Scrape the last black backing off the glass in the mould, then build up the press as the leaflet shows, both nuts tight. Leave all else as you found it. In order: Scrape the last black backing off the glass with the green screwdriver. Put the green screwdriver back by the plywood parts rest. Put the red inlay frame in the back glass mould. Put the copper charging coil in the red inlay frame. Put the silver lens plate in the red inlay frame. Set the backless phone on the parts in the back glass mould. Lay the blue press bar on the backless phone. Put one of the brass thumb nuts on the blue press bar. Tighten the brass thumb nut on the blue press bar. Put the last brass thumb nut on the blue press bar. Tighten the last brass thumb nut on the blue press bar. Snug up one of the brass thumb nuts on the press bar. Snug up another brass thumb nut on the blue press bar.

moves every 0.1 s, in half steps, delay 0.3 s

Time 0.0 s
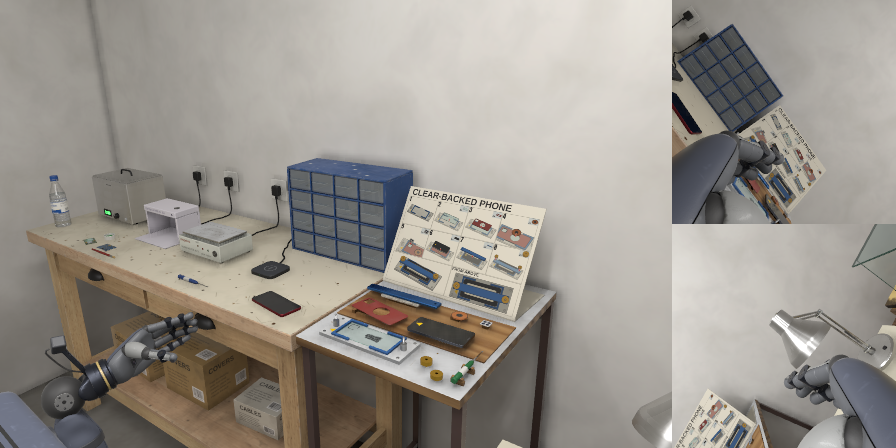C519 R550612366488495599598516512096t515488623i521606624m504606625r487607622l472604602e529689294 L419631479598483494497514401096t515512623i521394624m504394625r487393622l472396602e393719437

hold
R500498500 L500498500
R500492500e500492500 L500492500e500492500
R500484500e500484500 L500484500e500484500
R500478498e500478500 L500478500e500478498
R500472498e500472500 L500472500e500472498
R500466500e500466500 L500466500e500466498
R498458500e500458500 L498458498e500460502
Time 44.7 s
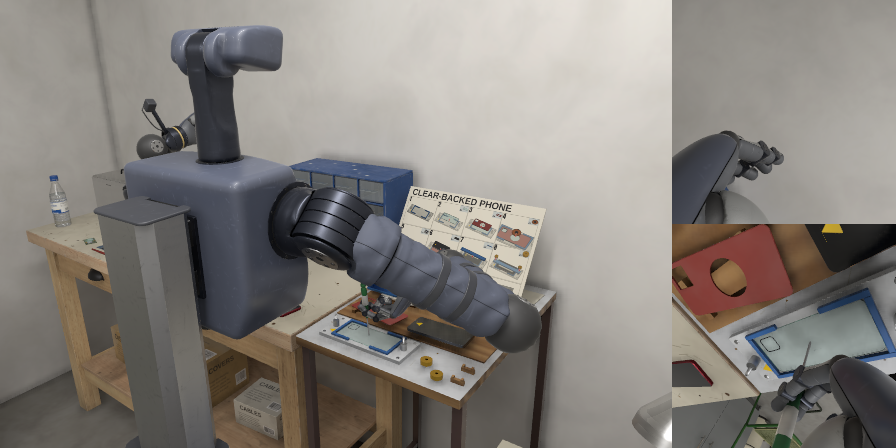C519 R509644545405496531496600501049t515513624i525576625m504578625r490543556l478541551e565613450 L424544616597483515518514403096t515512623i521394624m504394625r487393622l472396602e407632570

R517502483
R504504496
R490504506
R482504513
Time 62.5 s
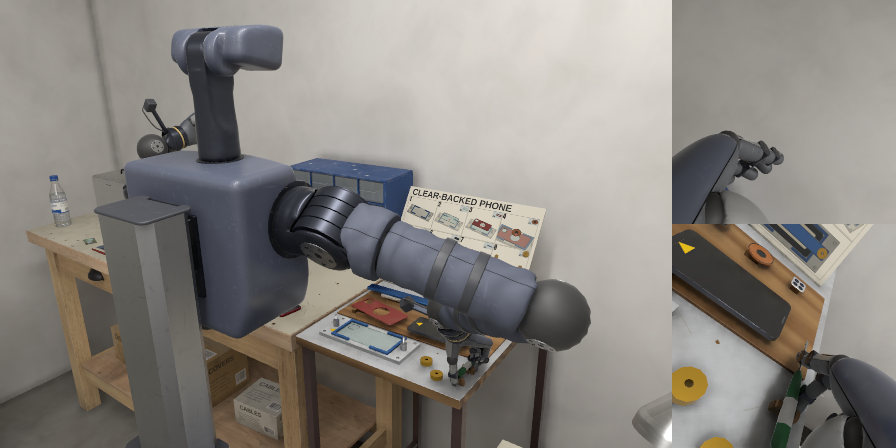C519 R559672504499600499565501576080t513513624i524631610m505584626r490542557l479541552e568591415 L424544616597483515518514402096t515512623i521394624m504394625r487393622l472396602e408632570

R500498498
R502490496
R504480496
R504468498
R502468498
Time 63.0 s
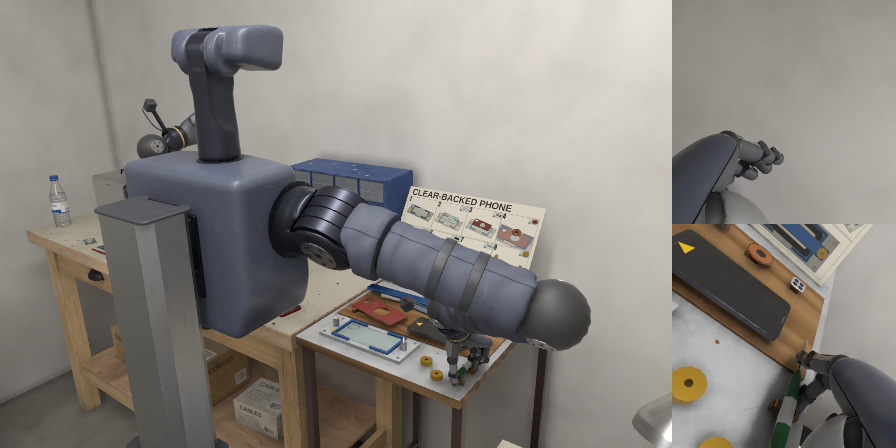C519 R559671503499600499565502576080t513513624i525631610m505585626r490542557l479541552e568590414 L425544616597483515518513402096t515512623i521394624m504394625r487393622l472396602e407632570

R500482500
Rt500499500
hold
R500500500t500498500
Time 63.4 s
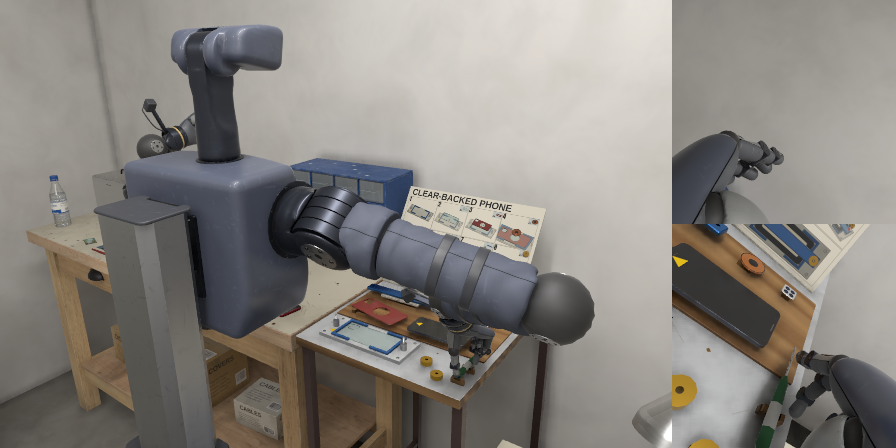C519 R560665503499600499565502576078t513513624i525631609m505581625r490542557l479541552e568587413 L424544616597483515518514403096t515512623i521394624m504394625r487393622l472396602e408632570

R496494506t502487500i499464516m501513500r500498506l500498506
R487480523t502488500i499465516
R476470545r500499505l500499504e514518540
R465470567500502500500i499490502l500500502
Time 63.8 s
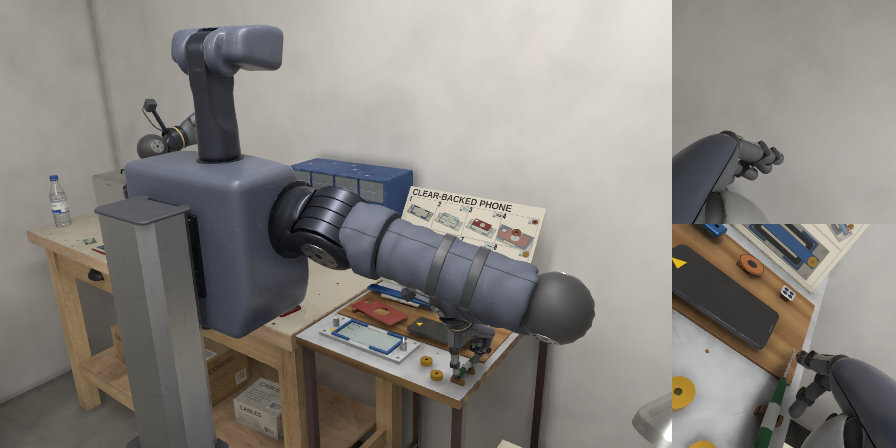C519 R560665503499600499565502576081t514509624i525624615m505584626r490541558l479541553e568587413 L425544616597483515518514403096t515512623i521394624m504394625r487393622l472396602e408632570

R457478582500504500500r500500502l500500502
R453490586500506500500
R453498586500506498500r500500502
R451500586500506498500
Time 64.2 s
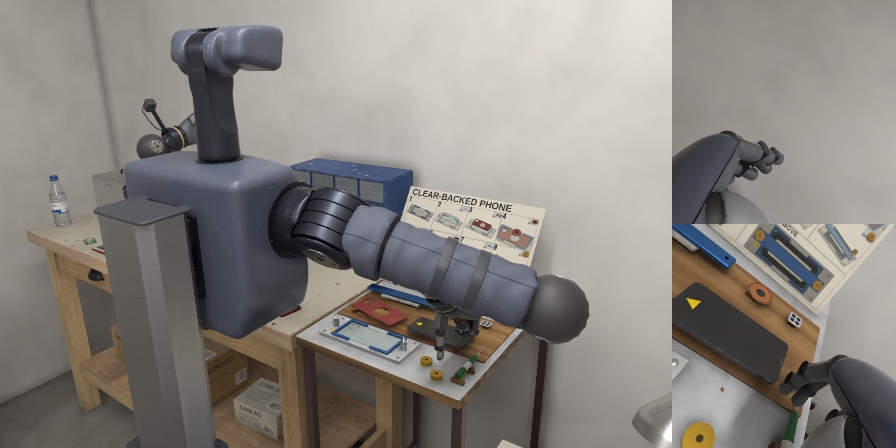C519 R552659517499600499566502575079t515500624i524595626m506594625r490540564l478539558e571595426 L424544616597483515518514403096t515512623i521394624m504394625r487393622l472396602e407632570

R453500586502506500500e484544609
R453500586502506500500e478534607
R453500586500508498500e470532605
R451500586500508498500e464528601
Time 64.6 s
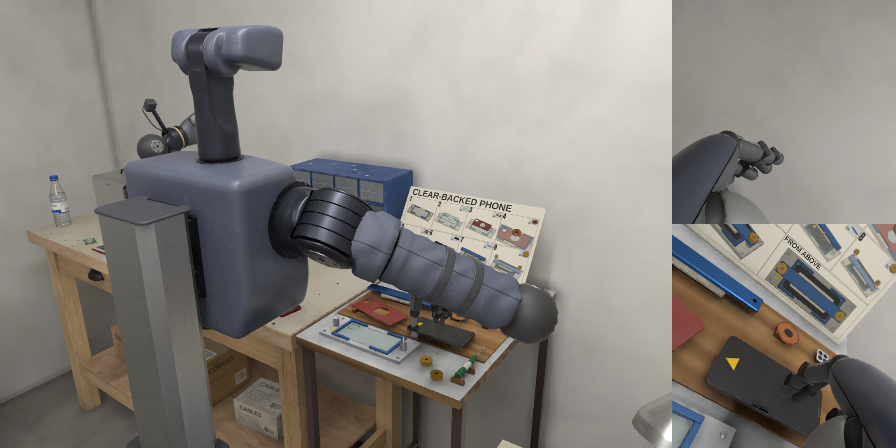C519 R542659536499600499570501572079t515500624i523594626m506594625r490540565l478539559e568607450 L424544616597483515518514403096t515512623i521394624m504394625r487393622l472396602e407632570

R451500586502506500500e460522598
R453500586502506500500e456516592
R455504584502506500500e451512588
R455514580500506500500e447510578
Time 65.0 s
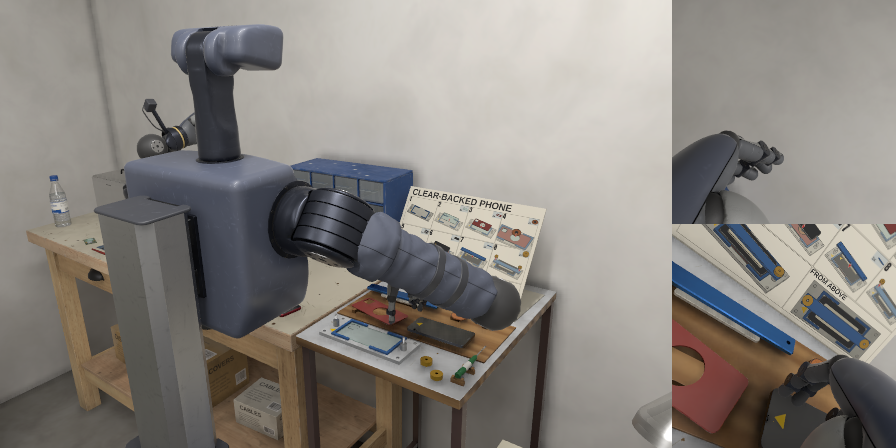C519 R531659555500600499574501568079t515500624i523594626m506594625r490540566l478539559e561614472 L424544616597483515518513403096t515512623i521394624m504394625r487393622l472396602e407632570

R463522568e450510562
R474526547e464508539
R487522525
R496510508
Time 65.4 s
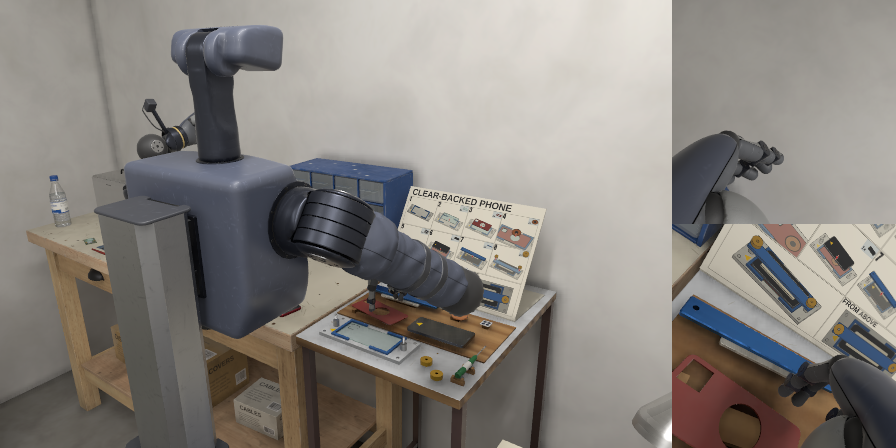C519 R521662572500600499576501565079t515500624i523594626m506594625r490540566l478539559e549616490 L424544616597483515518513403096t515512623i521394624m504394625r487393622l472396602e407632570

hold
R500500498502500500500
hold
hold
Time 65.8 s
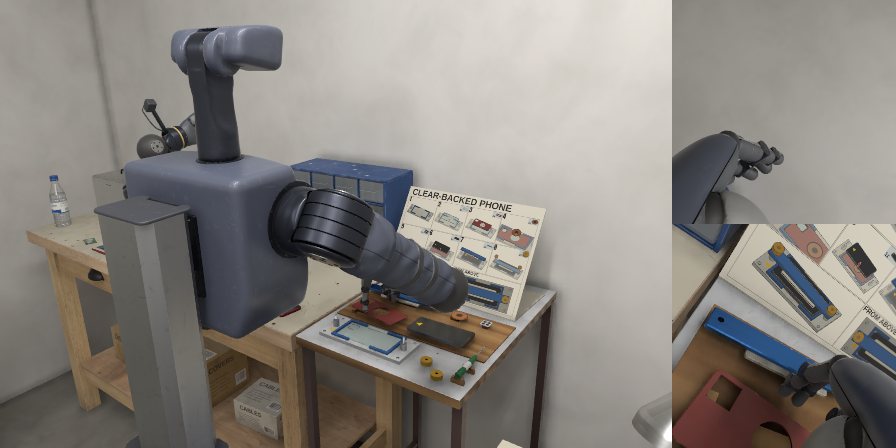C519 R520665576500600499576501565079t515500624i523594626m506594625r490540566l478539559e546617492 L424544616597483515518514403096t515512623i521394624m504394625r487393622l472396602e407632570

R502512500
R502522500
R500524498
R498520498
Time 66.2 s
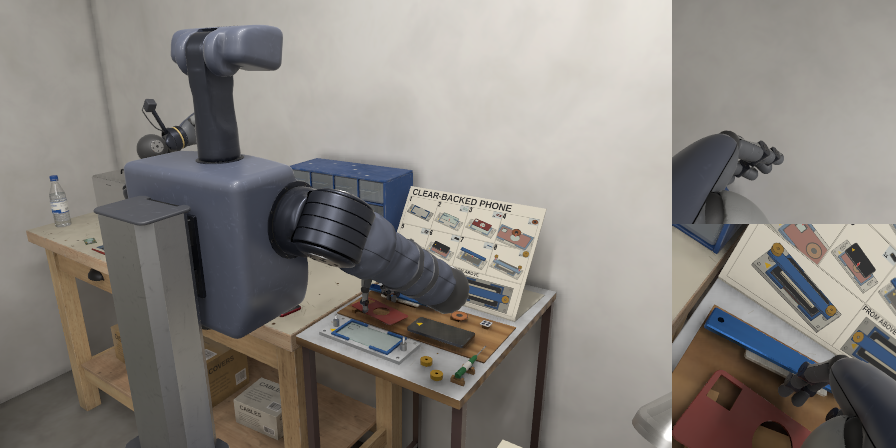C519 R520666576500600500576500565079t515500624i523594626m506594625r490540566l478539559e546617492 L424544616597483515518514402096t515512623i521394624m504394625r487393622l472396602e407632570

hold
R500502500
hold
hold
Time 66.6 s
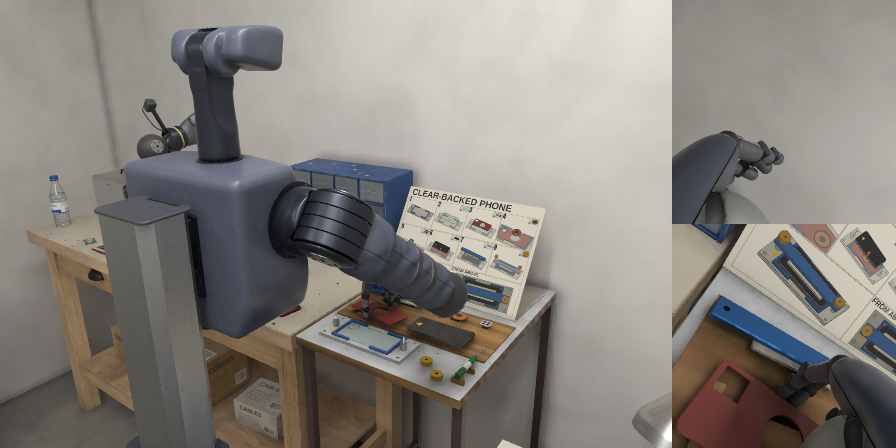C519 R520670575500600500576500565079t515500624i523594626m506594625r490540566l478539559e545619491 L424544616597483515518514403096t515512623i521394624m504394625r487393622l472396602e407632570

Rt500506500i500497500m501495500
hold
Rt500506500i500497500m500495500
Rt500505500i500497500m500495500
Rt500501500i500497500m499500500
R500500500i500497500
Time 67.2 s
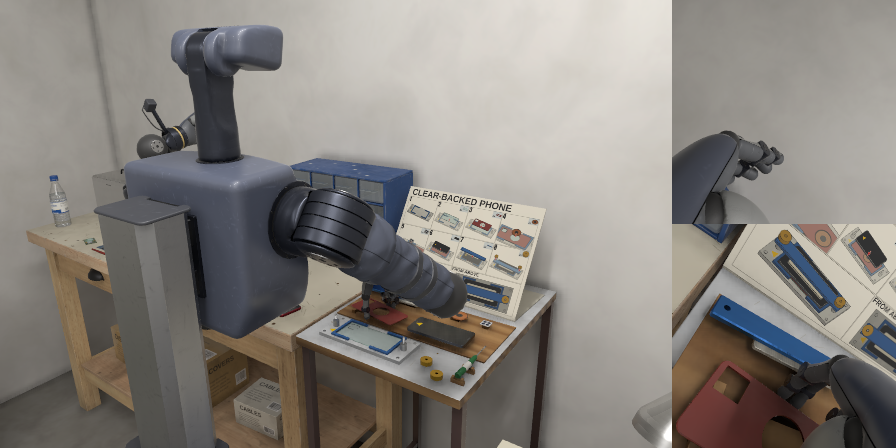C519 R520670576500600500576500565070t515505624i523591626m507590626r490540566l478539559e545619491 L424544616597483515518514403096t515512623i521394624m504394625r487393622l472396602e407632570

Rt500502501i500501500m500499500
Rt500508500i500499500m500496499r500500499
Rt500512500i500497500m500494499r500500497l501500497
Rt500513499i500495500m500494499
Rm500493499r500500497
Ri500495500r500500497l500500498
Rm500493500l500500498
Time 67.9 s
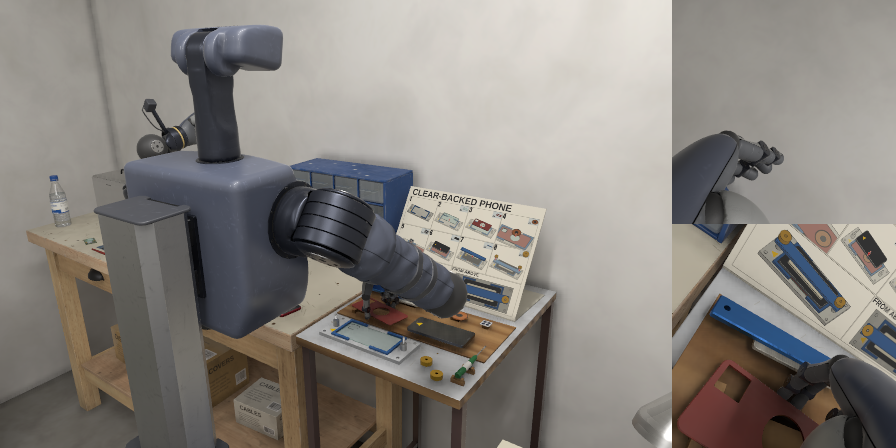C519 R520670576500600500576500565067t515507625i523590626m506589625r491540564l479539557e545619491 L424544616597483515518514403096t515512623i521394624m504394625r487393622l472396602e407632570

Rr499500497l500501498
hold
R498488496r500501497l500501498
R496470488
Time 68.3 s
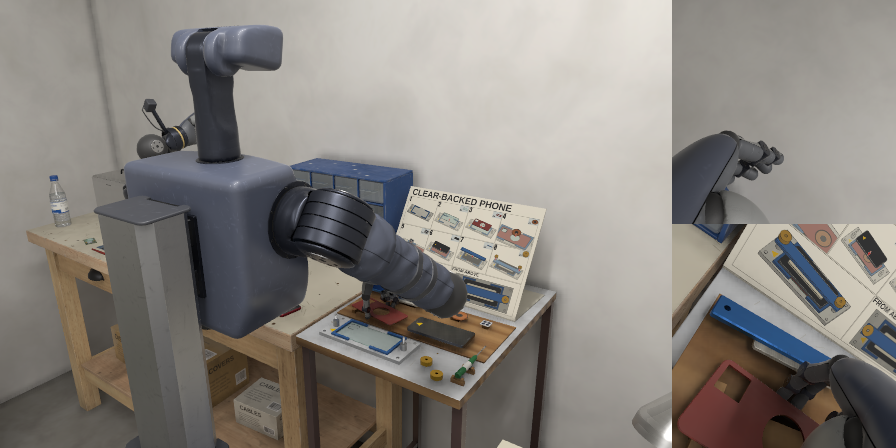C519 R520670576500600500576500565067t515507624i524589625m506589625r490540560l479540554e545619491 L424544616597483515518514403096t515512623i521394624m504394625r487393622l472396602e407632570

R493458468498496498500
R486460443498490496500r500501499l500501498e529488477
R477472425496486496500e533492467
R475488415494482496500
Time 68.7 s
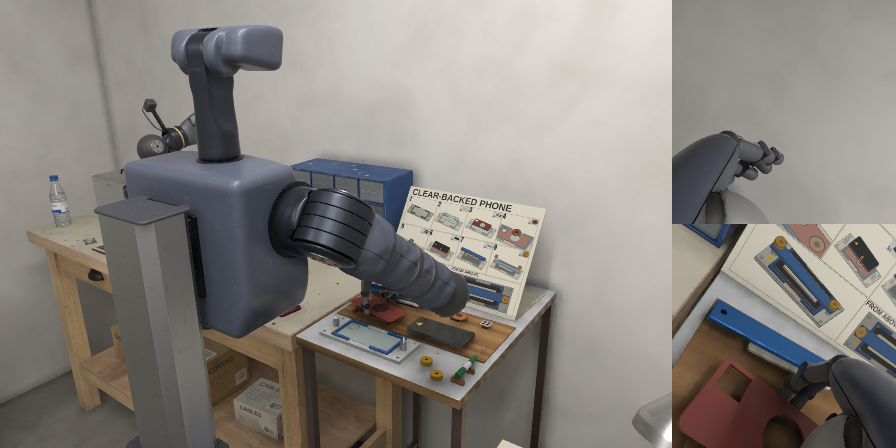C519 R519664572501600499575500566067t515507624i524589625m506589625r490541557l478541552e547618490 L424544616597483515518513402096t515512623i521394624m504394625r487393622l472396602e407632570

R475504415494480496500t501512500r499501499
R475518419494482494500
R480526437496488496500
R489530462498494498500
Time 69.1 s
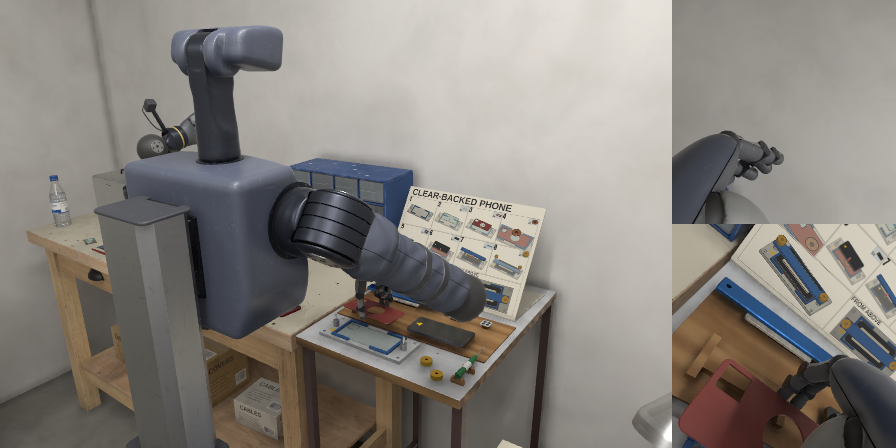C519 R514661554504600497566499575067t515507624i524589625m506589625r490542556l478542551e554618481 L424544616597483515518514402096t515512623i521394624m504394625r487393622l472396602e407632570

R495526484498496500500e502502488
hold
R500502500
hold
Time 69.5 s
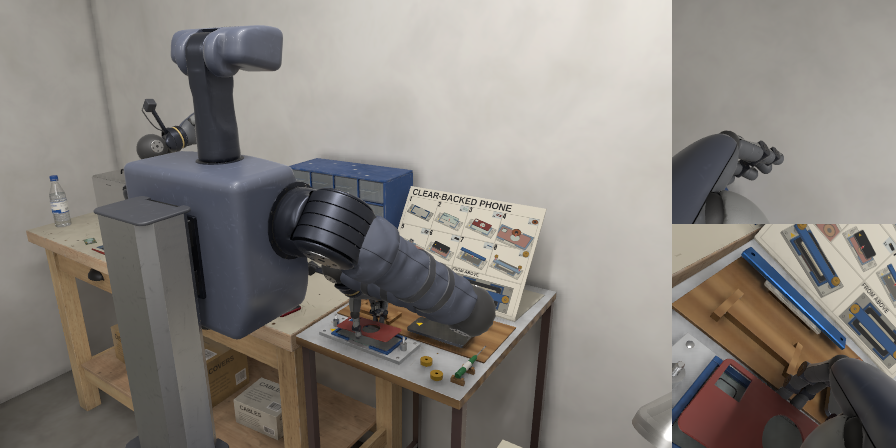C519 R511667545507600495561500579067t516507624i524589625m506589625r490542556l478542551e555620475 L424544616597483515518514403096t515512623i521394624m504394625r487393622l472396602e407632570

hold
R502500500498500500500
R502502500
R500504500498498498500
R500504500
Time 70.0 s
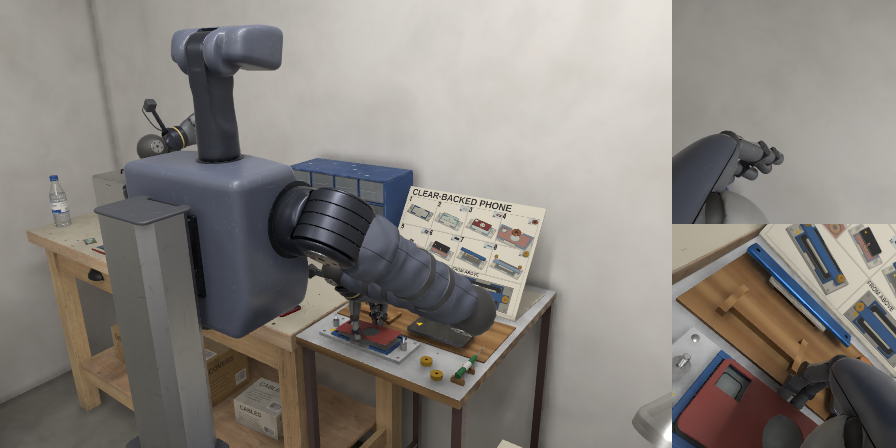C519 R511667545506600495561500579067t516507624i524589625m506589625r490542556l478542551e555619475 L424544616597483515518514403096t515512623i521394624m504394625r487393622l472396602e408632570

R500502500498500500500
R500500500
hold
hold
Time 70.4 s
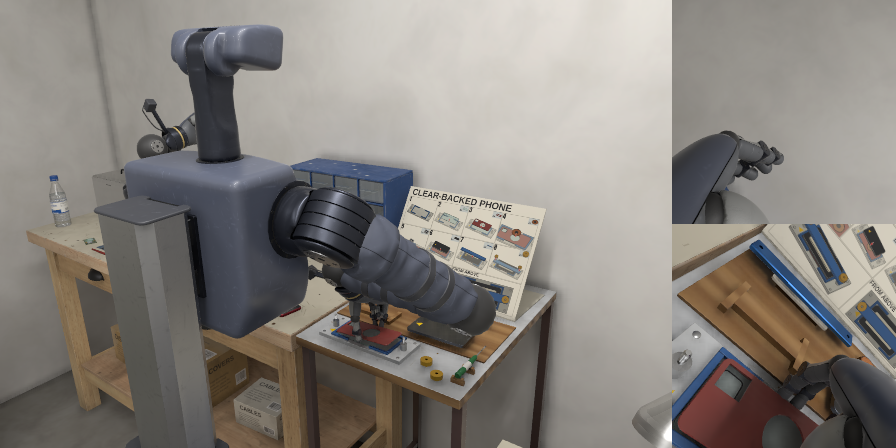C519 R511668545507600493560501580067t516507624i524589625m506589625r490542556l478542551e555620475 L424544616597483515518514402096t515512623i521394624m504394625r487393622l472396602e408632570

R498500500500498500500
R498502500
R498504500
R498506502
hold
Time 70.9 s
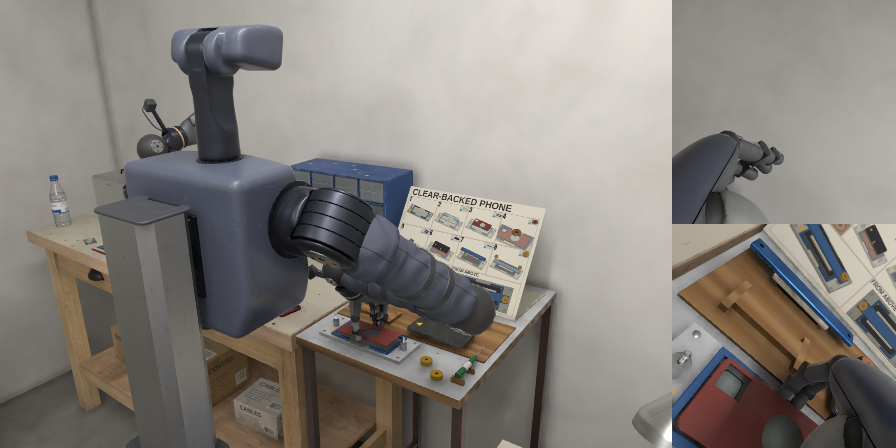C519 R511668545507600493560502580067t516507624i524589625m506589625r490542556l478542551e555620475 L424544616597483515518514403096t515512623i521394624m504394625r487393622l472396602e407632570

R500500500
hold
hold
Rt500506500i500497500m500497500
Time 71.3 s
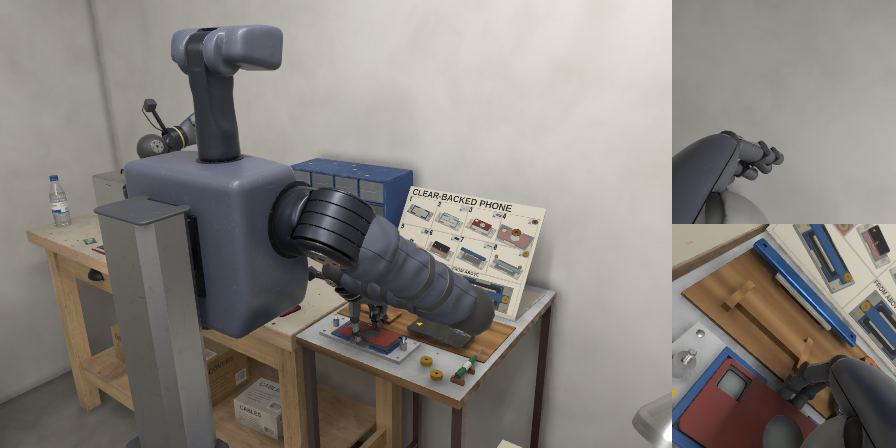C519 R511669545507600493560502580068t515507624i524589625m506589626r490542556l478542551e554620475 L424544616597483515518514403096t515512623i521394624m504394625r487393622l472396602e407632570

Rt500501500i500501500m500499500
Rt500499500i500502500m500501500
Rt500497500i500503500m500503500
Rt500496500i500504500m500504500
hold
Rt500496500i500501500r500498503l500499501
Ri500499500r500498506l501498505
R500490500r500499505l500498504
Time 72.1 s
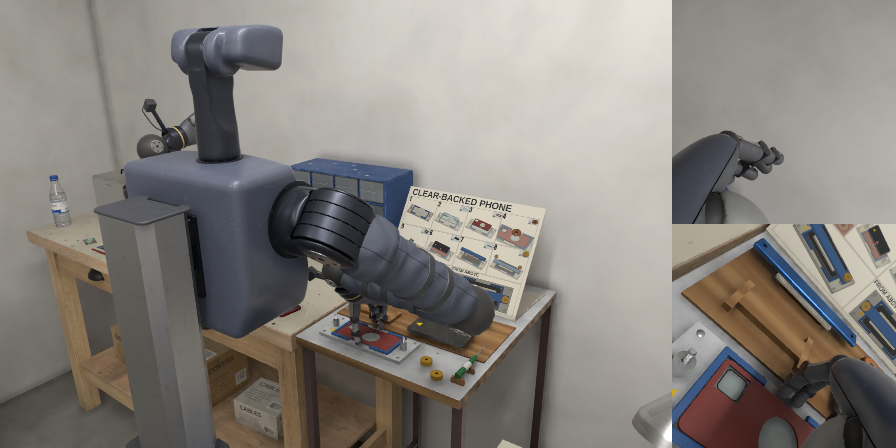C519 R511669545507600493560502580076t515503624i524594625m506593626r490542556l478542551e554620475 L424544616597483515518514403096t515512623i521394624m504394625r487393622l472396602e407632570

R500474500r500500503l501498504
R500466500r500500502l501499504
R500468500r500500502l501500504
R500478498r500500502
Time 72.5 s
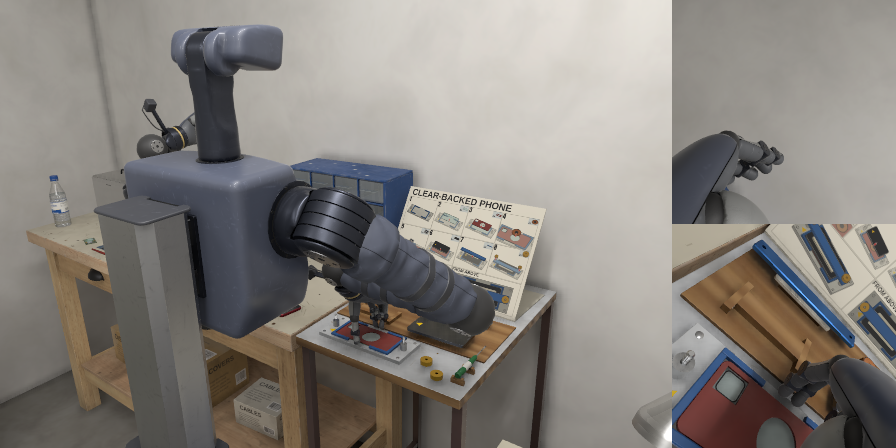C519 R511666545507600493560502580079t515500624i524593625m506594626r490541561l478539555e555619476 L424544616597483515518514403096t515512623i521394624m504394625r487393622l472396602e407632570

R500490500r500500502
Rr500500502l500500501
R500500500r500500502
hold
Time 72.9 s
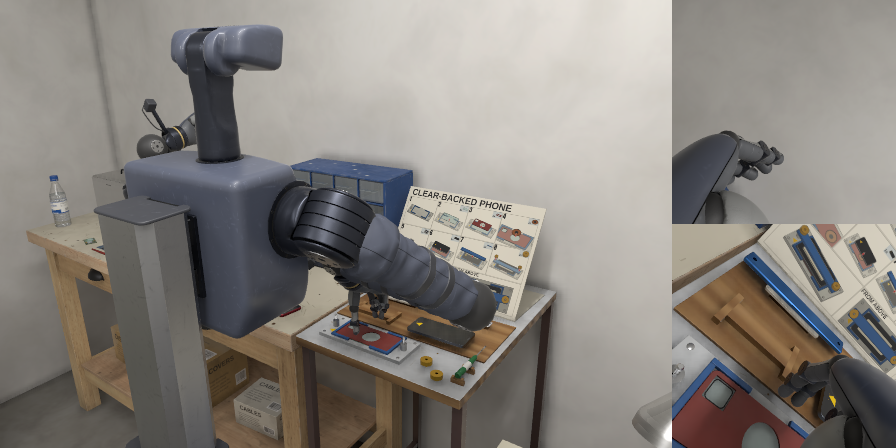C519 R511662545507600493560502580079t515500624i524593625m506594626r490540564l479539559e555618477 L424544616597483515518514403096t515512623i521394624m504394625r487393622l472396602e408632570

Ri500501500m500499500
Rt500497500i498504500m499487497
Rt500493500i495508500m499464482
Rt500490499i493510499m500457463
Rt500491498i494507498m501468459
Rt500495499m501487473
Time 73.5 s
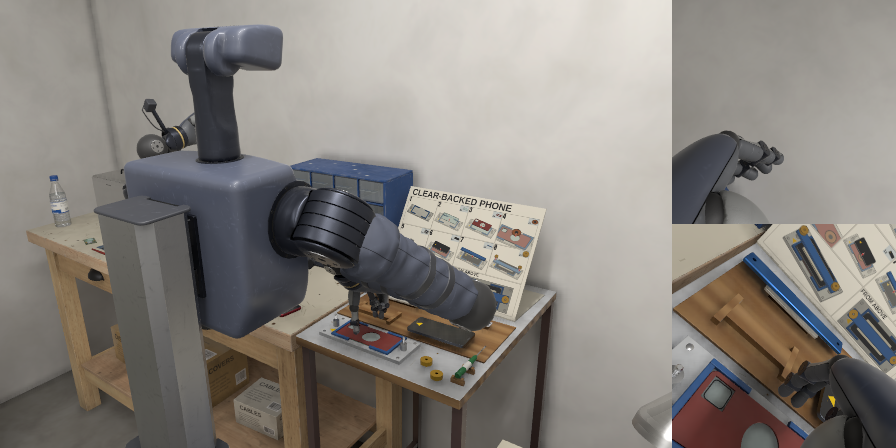C519 R511662545507600493560502580077t515498624i522596625m505584623r490540566l479539560e555618477 L424544616597483515518514403096t515512623i521394624m504394625r487393622l472396602e408632570

hold
Rm500499494
Rm500500495
hold
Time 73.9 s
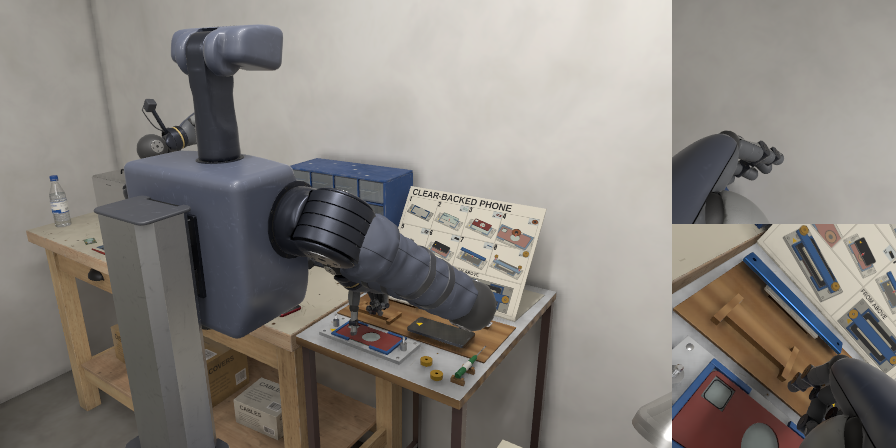C519 R511662545507600493560502580072t515488623i516605624m506544580r490540566l479539560e555618477 L424544616597483515518514403096t515512623i521394624m504394625r487393622l472396602e407632570

R502500500t500507502i500494502
R516500505502492500500t500515502i500483500
R537500513502482500500t500515500i500483497e531472477
R557502518500474502500t500510497i500488492e545460464
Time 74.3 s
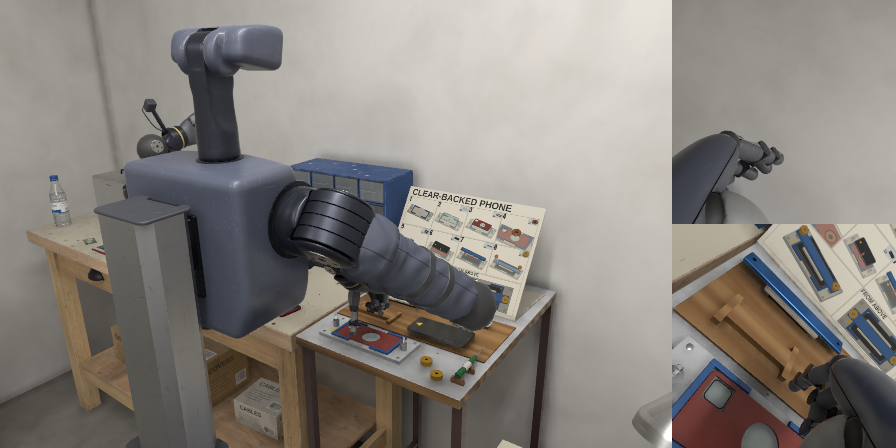C519 R511662545507600493560502580072t515488623i515605624m506544574r490540566l479539560e555618477 L424544616597483515518514403096t515512623i521394624m504394625r487393622l472396602e407632570

R571504521500466504500t500507492i500492489e546456452
R577502523500464506500t500510485i500496492e544454448
R577500525502464506500t500508487i500496493e536454453
R577500525502462504500t499502499i500498499
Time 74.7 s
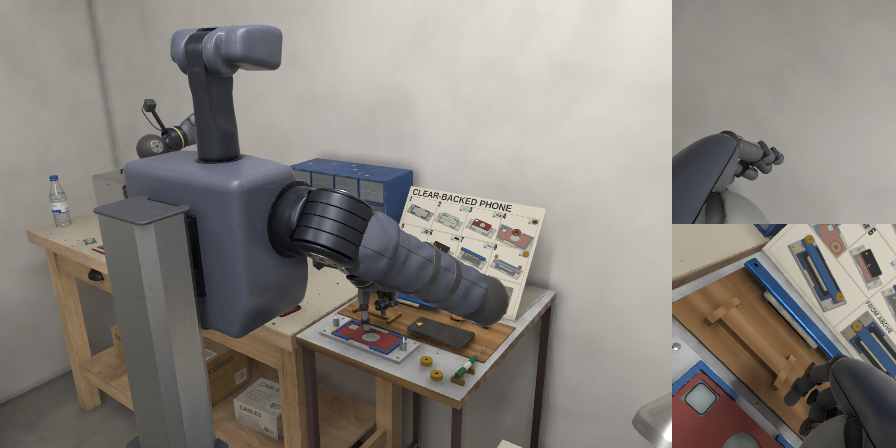C519 R520662548507600494547502588044t516505623i515585619m506544574r490540566l479539560e564610470 L424544616597483515518514403096t515512623i521394624m504394625r487393622l472396602e407632570

R577502525502462504500t500499500i500499498
R577502525502464504500t500502498i500499500
R577502525502464504500t500506496i500497499m500500498r500500498l500500499
R577502525502462504500t500507497i501494499m500500497r500500497l501500497
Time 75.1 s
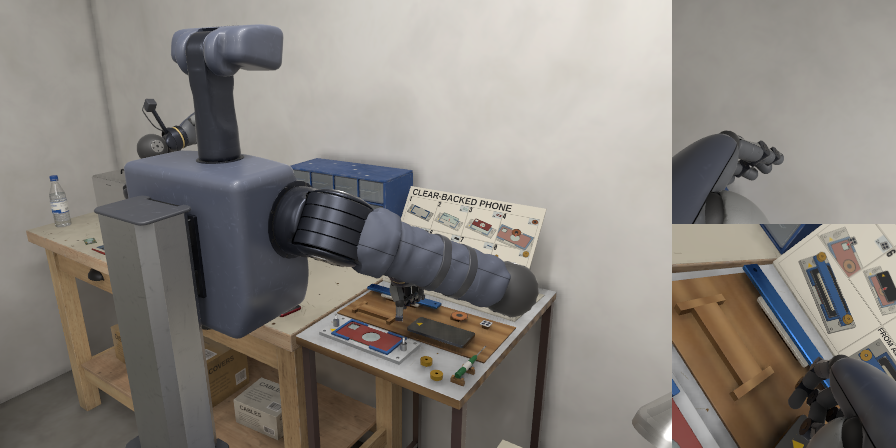C519 R537662554505600496520502598034t515513613i516580612m506544574r490540566l479539560e570601461 L424544616597483515518514403096t515512623i521394624m504394625r487393622l472396602e408632570

R577502525502462504500t500506499m500500497r500500497
R579508525502464504500m500500497r500500497l501501497
R577516527502466504500t500495500i499505499m500500503r500500502l500500502
R561526522502476504500r500500502l500500502
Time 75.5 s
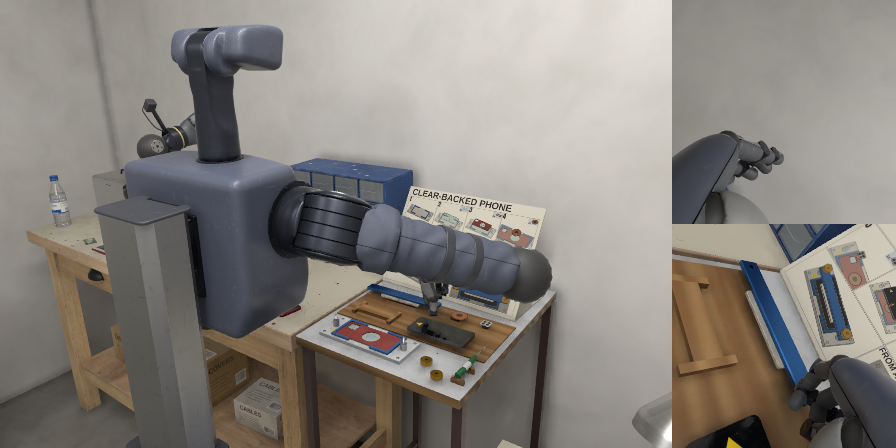C519 R554663560503600498492502600026t516519609i516575610m506544572r490540564l479539558e573594462 L424544616597483515518514403096t515512623i521394624m504394625r487393622l472396602e408632570

R541534512502488502500
R520526505r500500502l500500501
hold
hold
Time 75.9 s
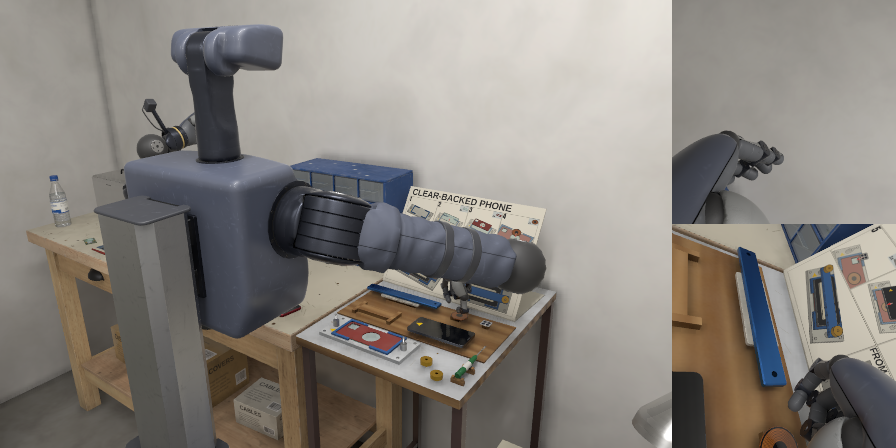C519 R569667565500600500472500596030t516516609i516578609m506544574r490540564l479539558e570597468 L425544616597483515518513403096t515512623i521394624m504394625r487393622l472396602e407632570

hold
R500512500
R502522500
R500518500498500500500
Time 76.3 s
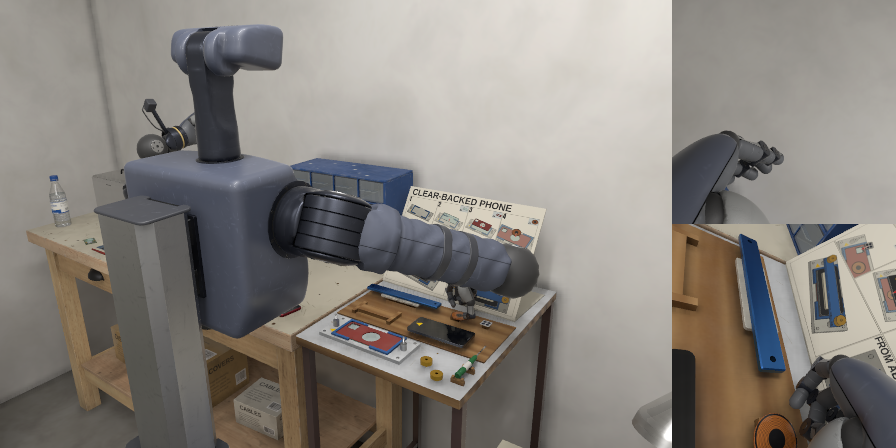C519 R571670566500600500471500596032t516515609i516579609m506544574r490540566l479539559e570598468 L424544616597483515518514403096t515512623i521394624m504394625r487393622l472396602e407632570

hold
hold
hold
Rt501504498i501495499
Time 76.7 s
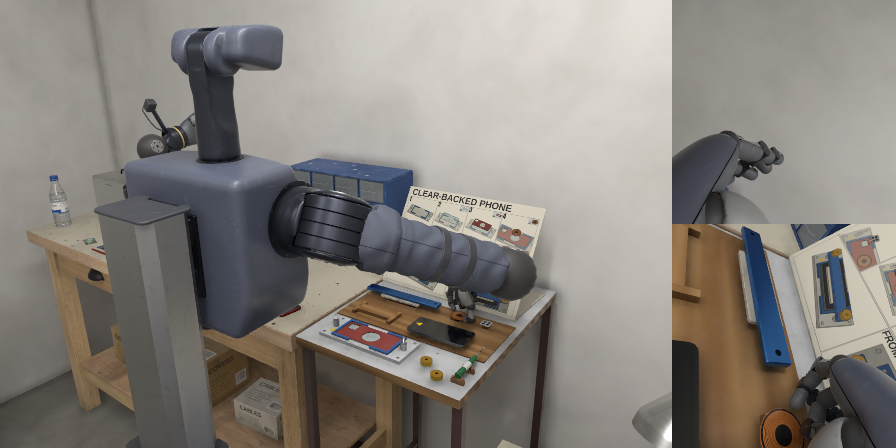C519 R571673566500600500471500596032t516515609i516579609m506544574r490540566l479539559e569599469 L425544616597483515518514402096t515512623i521394624m504394625r487393622l472396602e407632570

hold
hold
Rt500505499i500494499
Ri501494500
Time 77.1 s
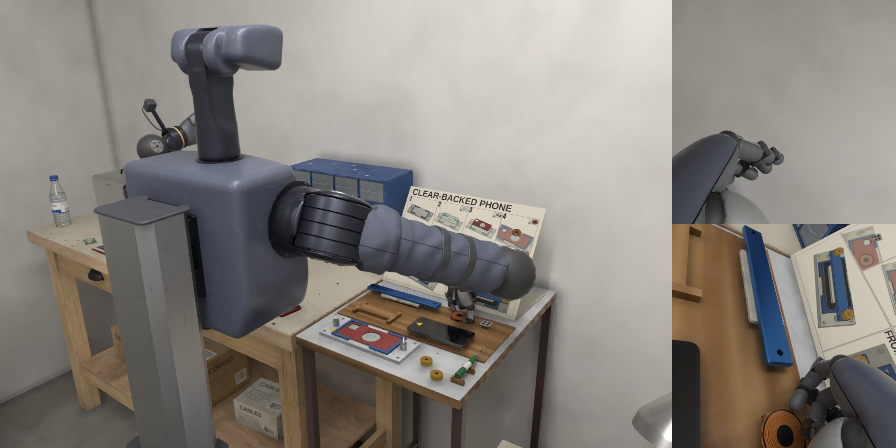C519 R571673566500600500471500596027t516518607i516575608m506544574r490540566l479539559e569599469 L424544616597483515518514403096t515512623i521394624m504394625r487393622l472396602e408632570

Rt500499500i500499500
Rt500501499i501497498m500500499r500500499
Rt500502499m500500497r500500497l500500497
Rt500503499i501496498
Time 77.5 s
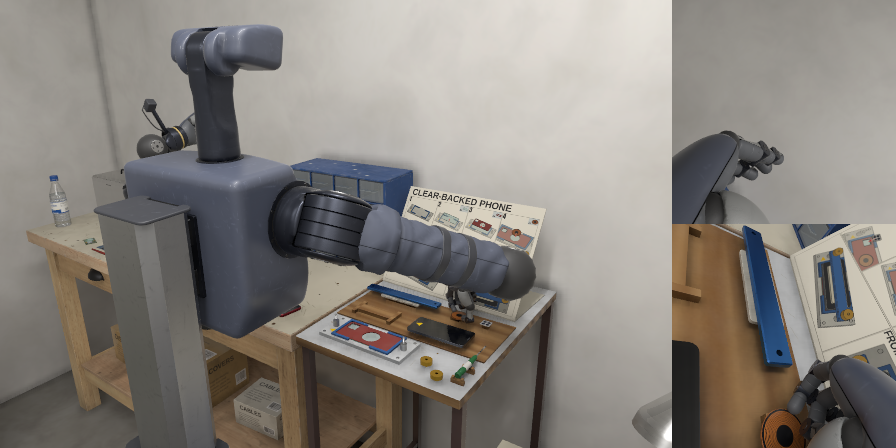C519 R571673566500600500471500596024t516520607i517573609m506544574r490540566l479539559e569599469 L424544616597483515518514403096t515512623i521394624m504394625r487393622l472396602e408632570

Rm500500497r500500497
Ri500496499m500500497r500500497l501501498
Rm500500497l501501498
Rm500500497r500501498l500501498
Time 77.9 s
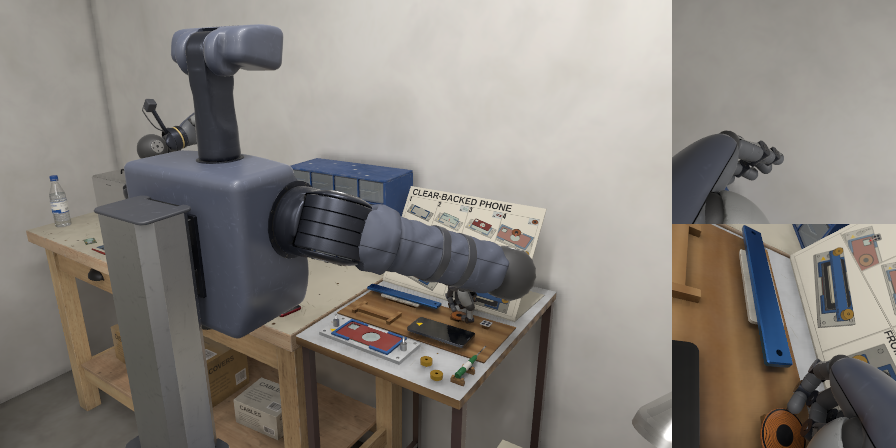C519 R571673566500600500471500596024t516520606i517573607m506544571r490540563l478539557e569599470 L424544616597483515518514402096t515512623i521394624m504394625r487393622l472396602e408632570

R490490496
R474474489500502500500
R455468482500510500500m500500499r500501499
R437474476500522500500e519468467
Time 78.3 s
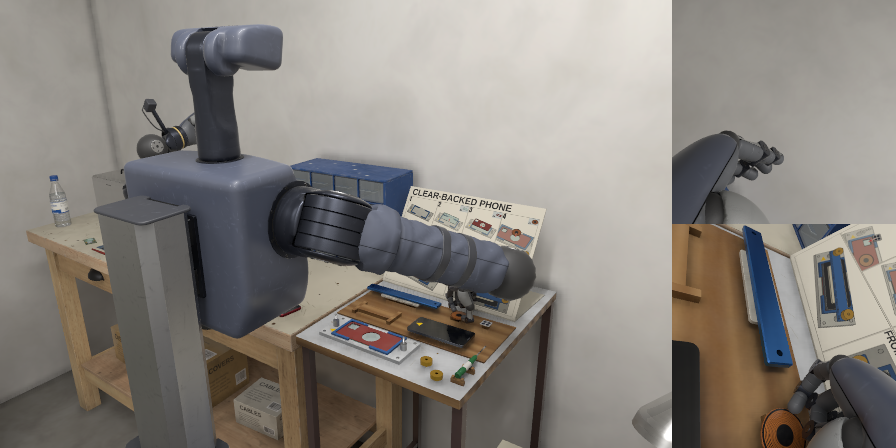C519 R570672565500600499471501596023t517520606i516573608m506544567r490541560l478540554e569599469 L424544616597483515518514402096t515512623i521394624m504394625r487393622l472396602e408632570

R429486475500530500500
R433494475500534500500
R437500476500536500500
R439500478500536502500
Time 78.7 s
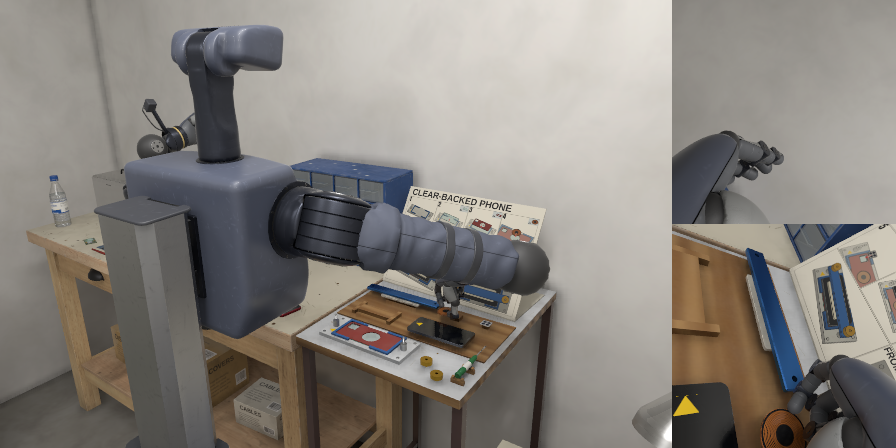C519 R557667560501600500485500599023t517520606i516573608m506544567r490542559l478540554e573593462 L424544616597483515518514403096t515512623i521394624m504394625r487393622l472396602e407632570

R439500480500536502500
R439500478500536500500
R437500478500536500500
R439500478500536500500
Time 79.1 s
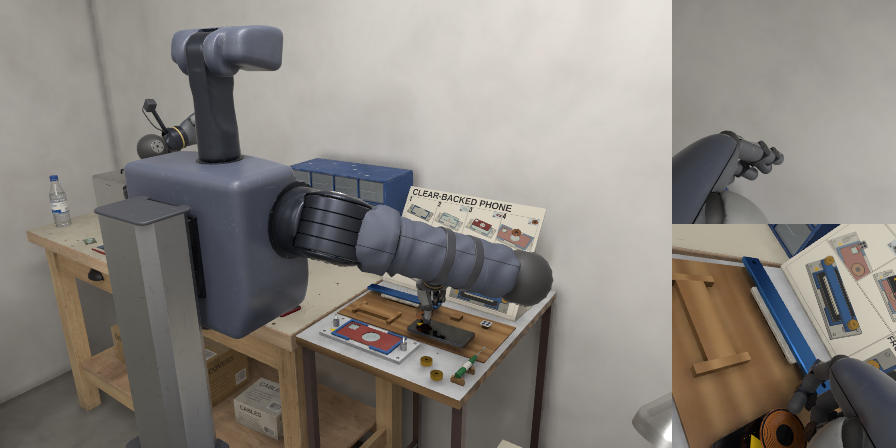C519 R544667555500600500511500599023t517520606i516573608m506544567r490542559l478540554e572599459 L425544616597483515518514402096t515512623i521394624m504394625r487393622l472396602e407632570

R439500478500536500500
R439500478500536500500e475538527
R437504476500534500500e469538533
R433508475498534500500
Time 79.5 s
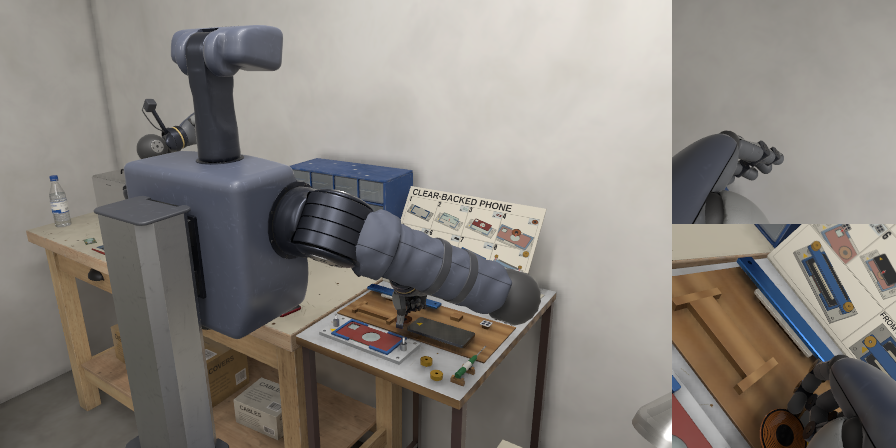C519 R530667550500600500538500592023t517520606i516573608m506544567r490542559l478540554e567608461 L424544616597483515518514403096t515512623i521394624m504394625r487393622l472396602e407632570

R441516478498526500500
R455526484500514498500
R474524491500506500500
R490512494
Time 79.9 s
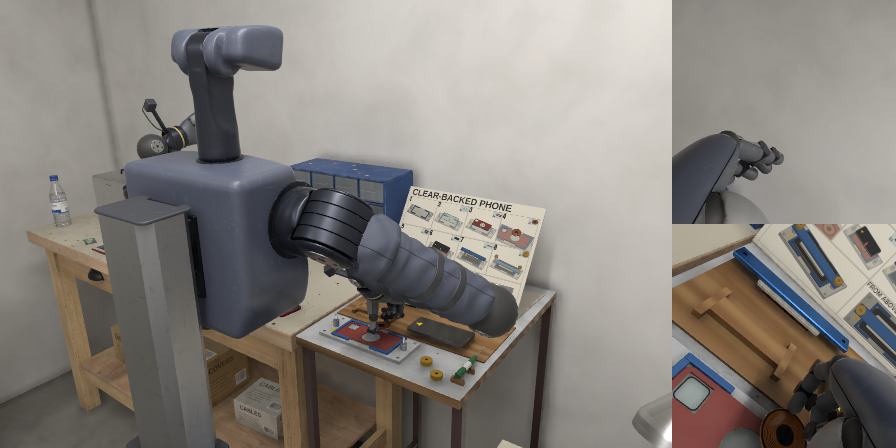C519 R516669545500600500559500581023t517520606i516573608m506544567r490542559l478540554e559618467 L424544616597483515518514403096t515512623i521394624m504394625r487393622l472396602e407632570

hold
hold
hold
R500504502
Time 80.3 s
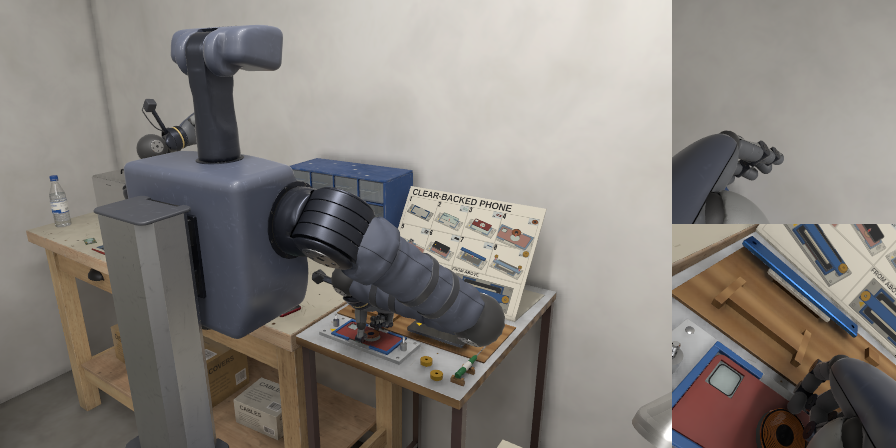C519 R513672544500600500561500579023t517520606i516573608m506544567r490542559l478540554e557621468 L425544616597483515518514403096t515512623i521394624m504394625r487393622l472396602e407632570

R500508502
hold
R500502500
hold
hold
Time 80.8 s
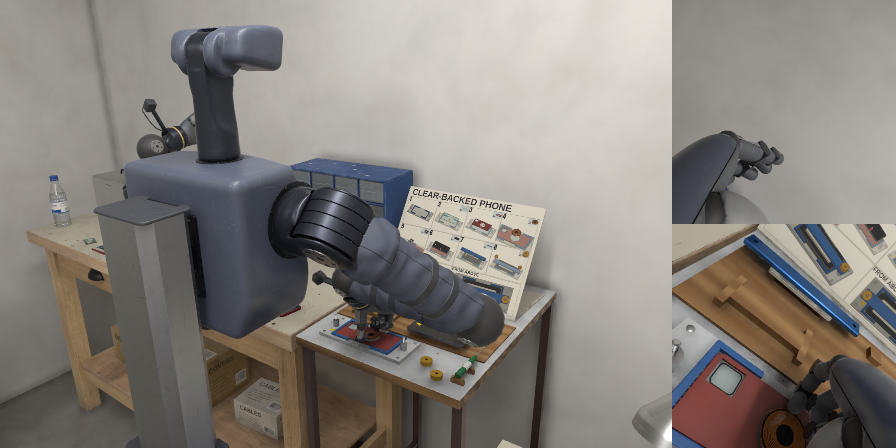C519 R513673544500600500561500579023t517520606i516573608m506544567r490542559l478540554e556621468 L424544616597483515518514403096t515512623i521394624m504394625r487393622l472396602e407632570

R500500500i500497500
Rt500501500i500499500
Rt500499500i500501500
Rt499498500i500502500
Rt499496500i500504500
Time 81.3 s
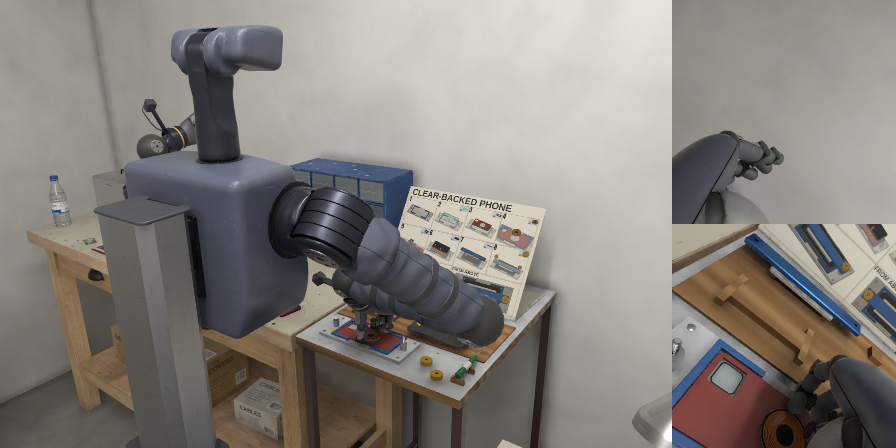C519 R513673544500600500561500579023t517520606i516573608m506544567r490542559l478540554e556621468 L424544616597483515518514403096t515512623i521394624m504394625r487393622l472396602e407632570

Rt499496501i499505500
hold
Rt500498500i499503500
R500498500t500499500
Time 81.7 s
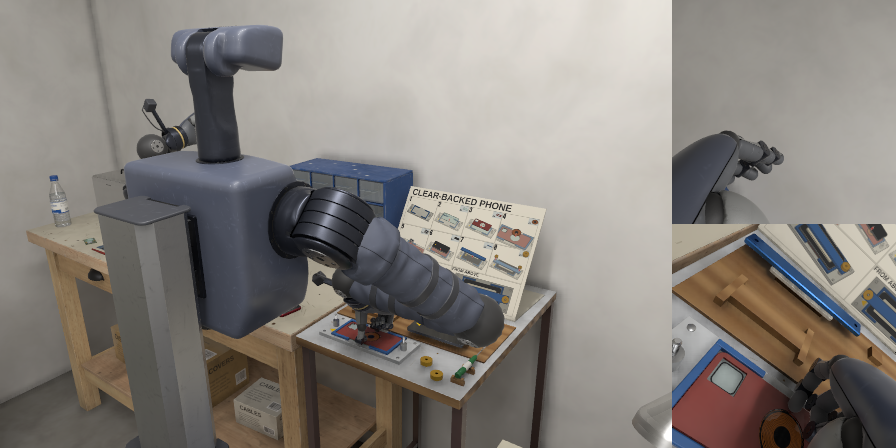C519 R513673544500600500561500579029t516517607i516576608m506544567r490542559l478540554e556621468 L424544616597483515518514403096t515512623i521394624m504394625r487393622l472396602e407632570

R500488500
R500474500m500500502r500500502l500500501
R500472500i500499500m500499505l500500502
R500478500m500500505l500500503e506488510
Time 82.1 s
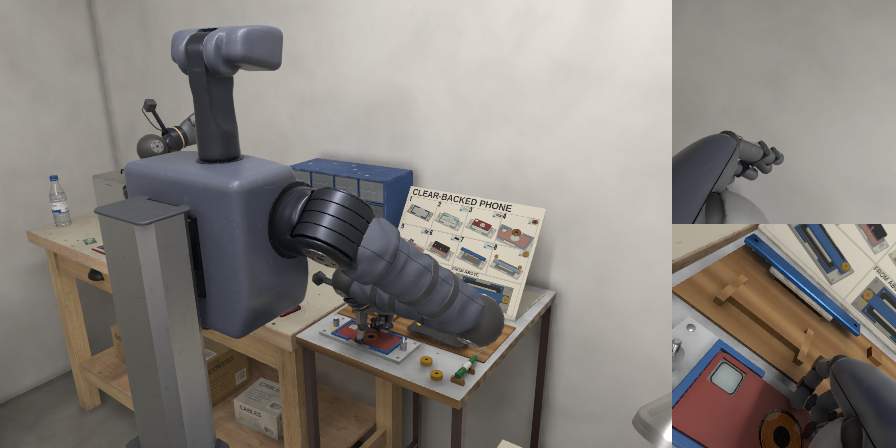C519 R513672544500600500561500579032t516515607i516579608m506544567r490542559l478540554e557621468 L424544616597483515518514403096t515512623i521394624m504394625r487393622l472396602e407632570

R500486500m500500505r500500502l500500502
Rl500500502
Rr500500502
Rr500500502
